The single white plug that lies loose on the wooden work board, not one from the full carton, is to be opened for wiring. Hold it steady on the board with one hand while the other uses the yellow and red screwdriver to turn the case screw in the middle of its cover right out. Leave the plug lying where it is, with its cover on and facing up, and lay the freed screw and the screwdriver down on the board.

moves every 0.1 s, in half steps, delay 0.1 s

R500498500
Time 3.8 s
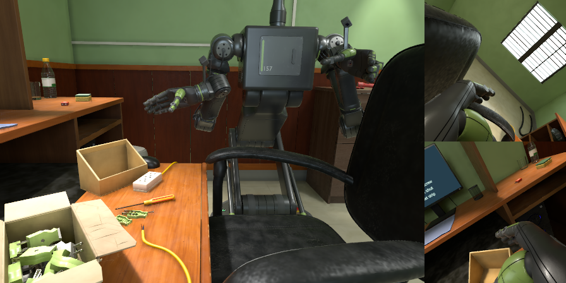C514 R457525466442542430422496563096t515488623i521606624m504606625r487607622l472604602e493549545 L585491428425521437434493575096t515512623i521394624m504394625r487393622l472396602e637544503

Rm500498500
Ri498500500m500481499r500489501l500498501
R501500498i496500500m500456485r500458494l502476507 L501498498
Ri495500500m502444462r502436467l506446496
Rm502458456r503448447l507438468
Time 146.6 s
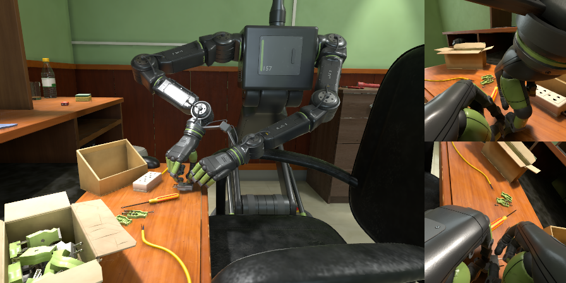C514 R480578440500600500438500421006t517532607i518562608m506543575r490540566l479539559e440495500 L484578439432573513549531582000t518462621i521452624m506455563r490457556l478458551e595524478

Lt497504501i498500499m500500503r500501502l500501502
Lt498497499i501509496
Lt498493498i502513494m500500501r500500501l501500501
Lm500500499r500500499l500499499
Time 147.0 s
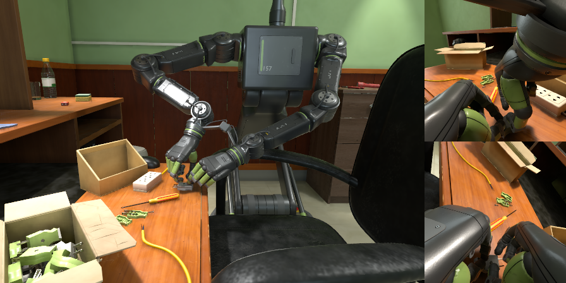C514 R480578440500600500438500421006t517532607i518562608m506543575r490540566l479539559e440495500 L484578439432573513549531582000t518462620i519451624m506455565r490458558l478459553e595524478

Lm500500498r500499498
Lt497503501i495500500m500500497r500499498l500499498
Lt496507502i494496502m500499499
Lt496508502m500500501r500501501l501501501
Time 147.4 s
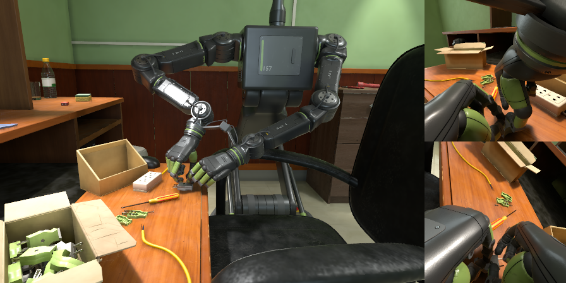C514 R480578440500600500438500421006t517532607i518562608m506543575r490540566l479539559e440495500 L484578439432573513549531582000t518462621i521451624m506455563r490457556l478458551e595524478

Lt497501500i499505498m500500504r500501503l501501503
Lt498494498i502513494m500501502r500501502l501501502
Lt498493498i502513494m500500499r500500499l500499500
hold
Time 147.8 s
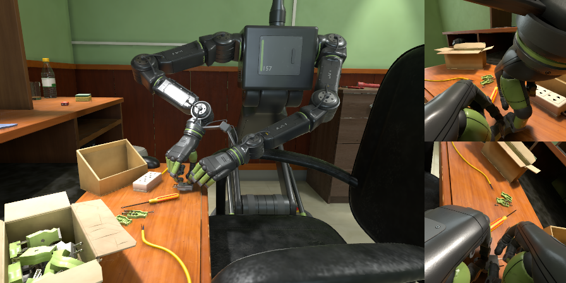C514 R480578440500600500438500421006t517532607i518562608m506543575r490540566l479539559e440495500 L484578439432573513549531582000t518462620i520452624m506456565r490458558l479459553e595524478

Lt497503501i497501499m500500497r500499498l500499498
Lt497507502i496496501m500499499
Lt496508502m500500502r500500501l501501501
Lt497501500i500505498m500500504r500501502
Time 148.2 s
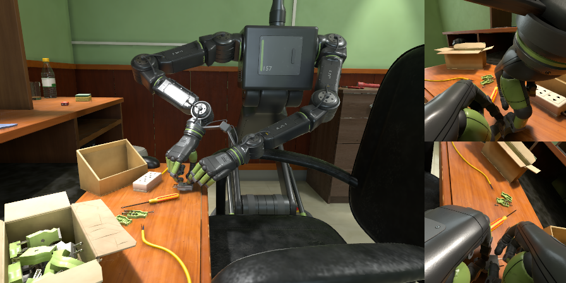C514 R480578440500600500438500421006t517532607i518562608m506543575r490540566l479539559e440495500 L484578439432573513549531582000t518462621i519449625m506455563r490457556l478458551e595524478

Lt498494498i502513494m500501502
R502500501 Lt498493498m500500499r499500499l500500499
R499504502 Lr499499498
R498510504 Lt497500501i496503499m500500497l500500498
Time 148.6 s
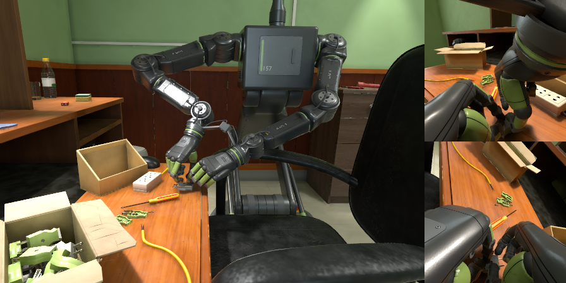C514 R480578440500600500438500421006t517532607i518562608m506543575r490540566l479539559e440495500 L484578440432573513549531582000t518462620i523453623m506456565r490458557l479459552e595524478

R498514504 Lt496507502i494496502m500499498r500499498l500499499
R498514504 Lt496508502i495496501m500500501r500500501l500500501
R499512502 Lt497503501i499503499m500500503r500501502l501501502
R502508501 Lt498496499i502511495l501501502
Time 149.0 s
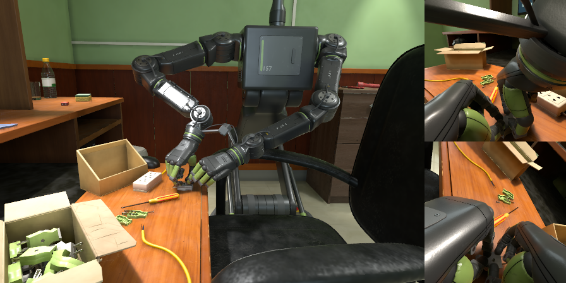C514 R479581440500600500438500421005t517532607i518562608m506543575r490540566l479539559e440496500 L484578439432573513549531582000t518462621i518449625m506455563r490457557l478458551e595524478

Lt498494498i502513494m500500501r500499500l501500500
Lm500500498r500499499l500499499
Rt501500500 Lt497500500i498503498m500500497r500499498l500499498
Lt496508502i496496501r500499498
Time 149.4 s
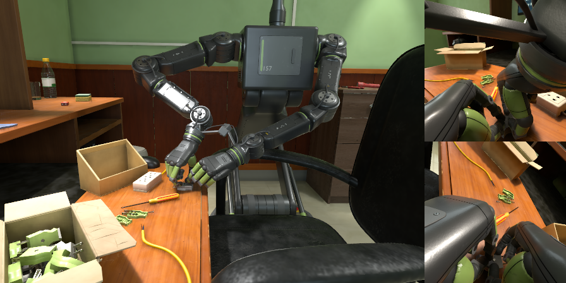C514 R479582440500600500438500421005t517532606i518562607m506543575r490540566l479539559e441497500 L484578440432573513549531582000t518462621i522453624m506455564r490457557l478459552e595524478

Ri499501501 Li497496501m500500501r500501500l500500501
R502500501 Lt497504501i500502500m500500503r500501502l501501502
Rt500503500i500498501 Lt498497499i502510496
Rt500505500i500496501 Lt498494498i502513494m500500501r500499500l501500500
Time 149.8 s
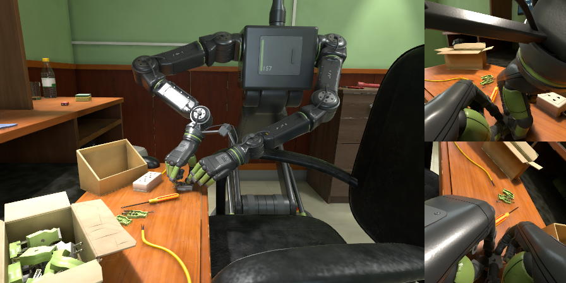C514 R479582440500600500438500421005t518532606i518561607m506543575r490540566l479539559e441497500 L484578439432573513549531582000t518462620i520451624m506455565r490458558l479459553e595524478

Lm500500498l500499499
R503500503i501496500 Lt498496499i498507497m500500497r500499498l500499498
Ri501496500 Lt497505501i495497501r500499498
Rt500501500i501496500 Lt497508502i495495502m500500499r500500499
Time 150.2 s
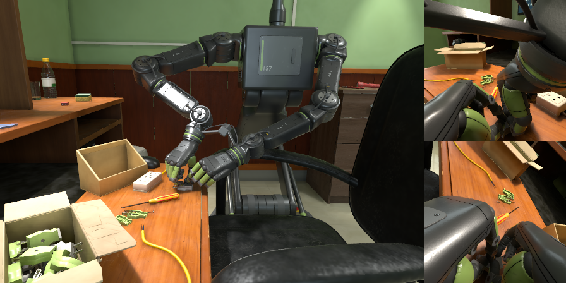C514 R479582440500600500438500421000t518537606i519557607m506543575r490540566l479539559e441497500 L484578440432573513549531582000t518462620i522452624m506455563r490457557l478458551e595524478

Rt500496500i500496501 Lt497504501i498501499m500500502r500501502l500501502
Ri500496501 Lt498497499i501509496r500501502
Rt500502499i500498499m500500499r500500499 Lt498493498i501512494m500500501r500500501l500500501
Rt500505498m500500497r500500498l500500498 Lm500500499r500500499l500499499
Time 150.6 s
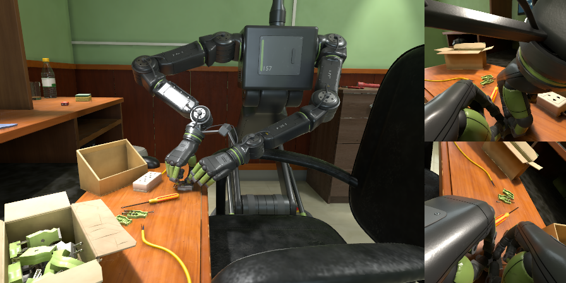C514 R479581440500600500438500421000t518534606i519553608m506543575r490540566l479539559e440497500 L484578439432573513549531582000t518463620i520452624m506455565r490458558l478459553e595524478

Ri500499498r500500497 Lt498496499i499507497m500499498r499499498l500499498
Ri500498499m500500497r500500497l500500498 Lt497505502i497498501m500500497r499499498l500499498
Rt500502500m500500498 Lt497508502i497496502m500500499r500500499l501500500
Rm500500498l500500499 Lt497506502i498498501m500501503r500501502l501501502
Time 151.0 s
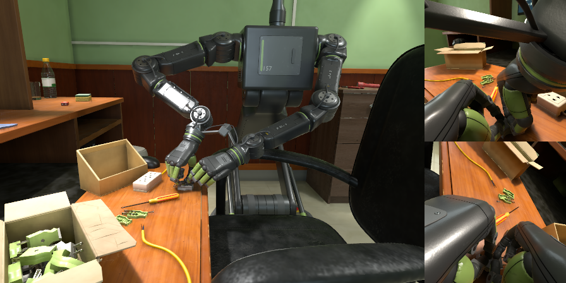C514 R479582440500600500438500421000t517538605i519553607m506543571r490540563l478539557e441497500 L484578440432573513549531582000t517462620i520451624m506455562r490457556l478458551e595524478

Lt498500500i501506497
Lt498493498i502513494m500500502r500500501
Lm500500499r500500499l500500499
Lm500499498r500499498
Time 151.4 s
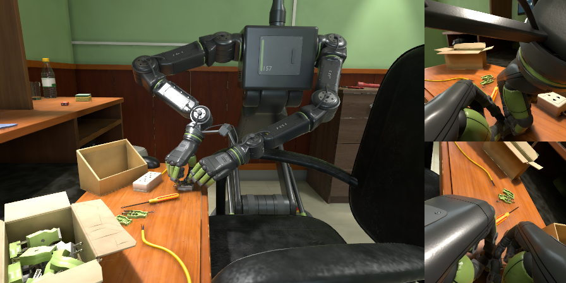C514 R479582440500600500438500421000t517538605i519553607m506543570r490540562l478539556e440497500 L484578440432573513549531582000t518462620i522453624m506456565r490458558l478459553e595524478

Lt498501501i496501500m500500497r500499498l500499498
R502498501500498500500 Lt497507502i494495502m500499498r500499498
R502496501500494500500 Lt497504501i495499500m500500502r500501501l501500501
R500494500499492502500 Lt498497499i500508496
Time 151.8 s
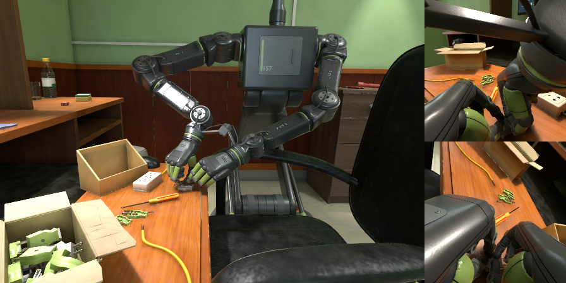C514 R479582440500600500439500421000t517538605i519553607m506543570r490540562l478539556e440496500 L484578439432573513549531582000t518462621i519450625m506455562r490457556l478458551e595524478

R500494500499492502500t501502499i501496498r500501499 Lt498494498i502512494m500500502r500500501
R502492501500490500500 Lm500500499l500500499
R502492501500490500500 Li499508496r500499499
R500492500500494500500 Lt497500500i495501499m500500497r500499498l500499498
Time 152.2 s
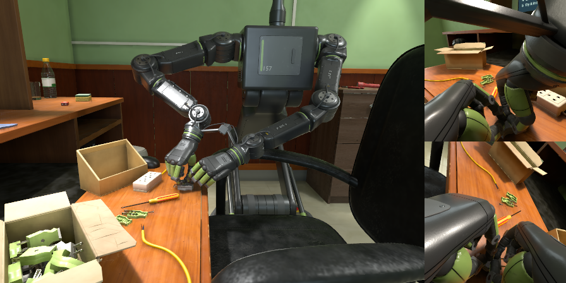C514 R479581440500600500445500417000t518538606i519553607m506543570r490541562l478539556e440495502 L484578440432573513549531582000t518462620i525454623m506455564r490457557l478459551e595524478

R501490498 Lt497508502i494494502l500499499
R501490498 Lm500500501r500501501l500500501
R502490501 Lt497501500i499504498m500501503r500501502l501501503
R502488501 Lt498494498i501513494l501501502
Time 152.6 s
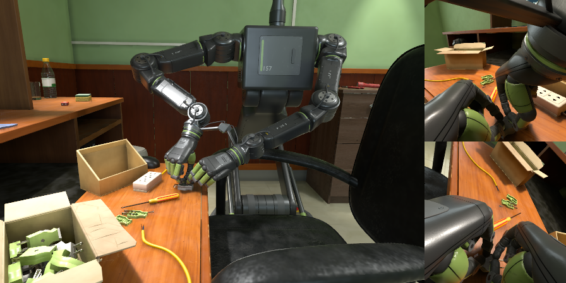C514 R479579440500600500446500416000t518538606i519553607m506543570r490541562l478539556e439494502 L484578439432573513549531582000t518463620i519449625m506455563r490457556l478458551e595524478

R500486500 Lm500500501r499500500
R500486500 Li500510496m500499499r500500499l500500499
R500486500 Lt498500500i497503499m500500497r500499498l500499498
R502488501 Lt497508502i495495502m500499497r500499498
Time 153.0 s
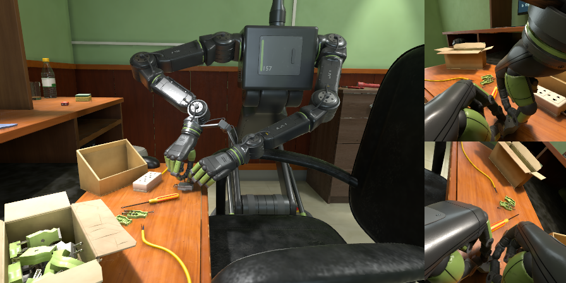C514 R479577440500600500446500416000t518538606i519553607m506543570r490541562l478539556e438493503 L484578440432573513549531582000t518462620i523453623m506455564r490458557l478459552e595524478

Lt497507502m500500501r499500500l500500501
Lt497501500i499504498m500500503r500501502
Lt498494498i501513494
Li502512494m500501500r501500500l501500500
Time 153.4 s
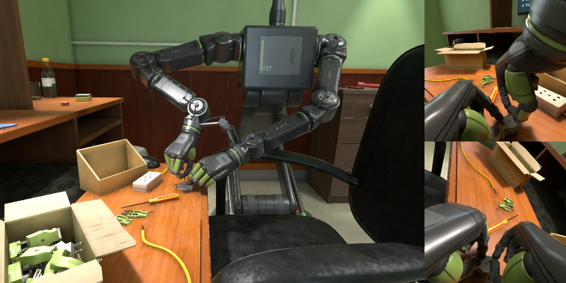C514 R479576440500600500446500416000t518538606i519553607m506543570r490541562l478539556e438493503 L484578439432573513549531582000t517462620i520452624m506455565r490458558l478459552e595524478

Lt498494499m500500499r500499499
Lt498497500i497505498m500499497r500499498l500499498
Lt497506502i494495502m500500497r499499498
Lm500500501r499500500l500501500
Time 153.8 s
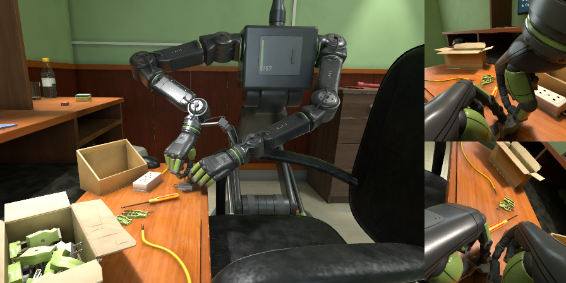C514 R479576440500600500446500416000t518538606i519553607m506543570r490541562l478539556e438493503 L484578440432573513549531582000t518461620i523453624m506455563r490457556l478458551e595524478

Lt497500500i498505498r500501501l501501502
Lt498494498i501512494m500500502l501501501
hold
Lt498495498i500509495m500500499r500499499l500499499
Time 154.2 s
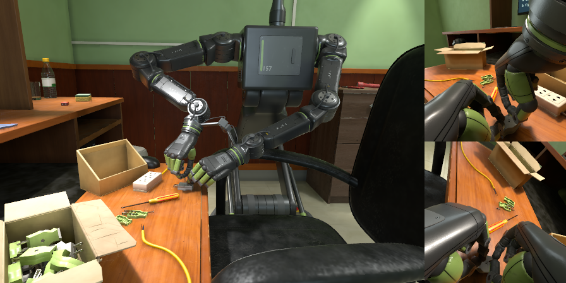C514 R479576440500600500446500416000t518538606i519553607m506543570r490541562l478539556e438493503 L484578440432573513549531582000t517462620i524454623m506455564r490458557l479459552e595524478

Lt497501501i495500500m500500497r500499498l500499498
Lt496508503i493493503m500499498l500499499
Lt497507502i495495502m500500501r500501501l500501501
Lt497501500i499505498m500501503r500501502l501501503
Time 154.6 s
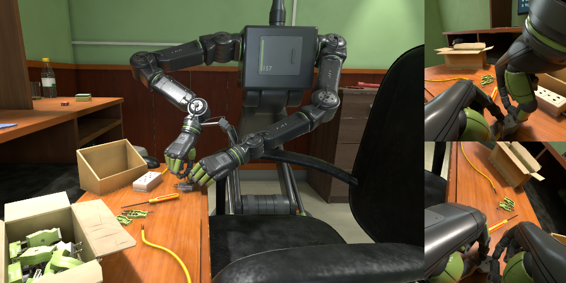C514 R479576440500600500446500416000t518538606i519553607m506543570r490541562l478539556e438493503 L484578439432573513549531582000t517462621i520449625m506455562r490457556l478458550e595524478

Lt499494498i502513494m500501502l501501502
Lt498494498r499500500l501500500
Lm500499499r499499499l500499499
Lt498497499i496505498m500499498r500499498l500499498
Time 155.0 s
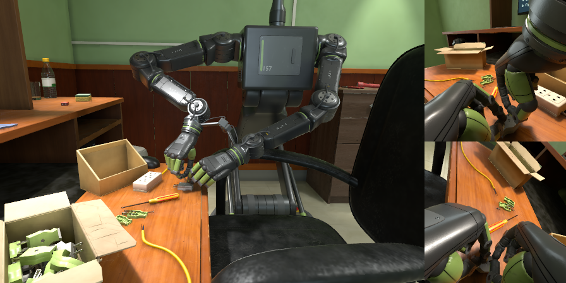C514 R479576440500600500446500416000t518538606i519553607m506543570r490541562l478539556e438493503 L484578440432573513549531582000t517461620i525454623m506456564r490458557l479459552e595524478

Lt497505502i494496502m500500497r500499498
Lt497507502i494495501m500500499r500500499l500500499
Lt497501500i497504498m500500502r500501502l500501502
Lt498495498i501512494r500501501l500501501
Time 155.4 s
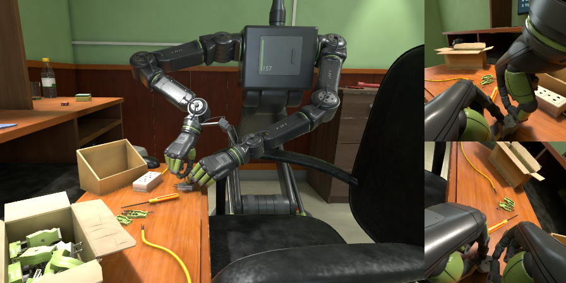C514 R479576440500600500446500416000t518538606i519553607m506543570r490541562l478539556e438493503 L484578439432573513549531582000t517462620i519450624m506455563r490457556l478458551e595524478

Lm500500501l500500501
Li500509495m500500499r500499499l500499499
Lt498497499i495503498m500500498r500499499
Lt497506502i494495502m500499497r500499498l500499498
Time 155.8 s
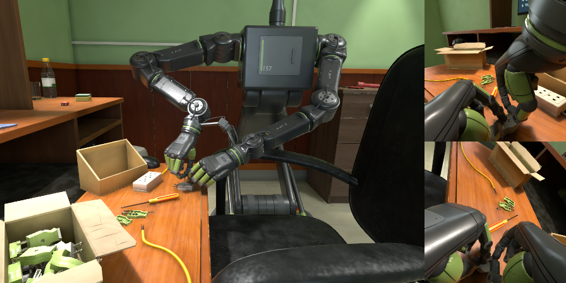C514 R479576440500600500446500416000t518538606i519553607m506543570r490541562l478539556e438493503 L484578440432573513549531582000t517461620i525454623m506455563r490457557l478458551e595524478

Lt496509503i494494503m500499500r500500499l501500500
Lt497507502i497498501m500501503r500501502l501501502
Lt497501500i500507497m500501504r500501503
Lt498494498i502514493m500501502r500500502
